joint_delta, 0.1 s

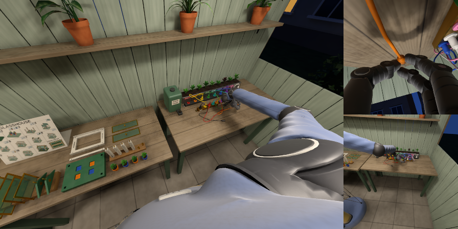R joints 26 64 -40 68 -49 -71 89, 641 -1002 914, -3 -82 -57, 91 -27 33, 0, tips 0 -12 176, 15 16 179, -15 3 174. Torso joints 920. Base. Camera 128 -43 1733, 61 -26 -75, -40 -92 0

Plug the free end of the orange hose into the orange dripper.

R470515563546408478560500t500515493i500479491m500495498 B500500500
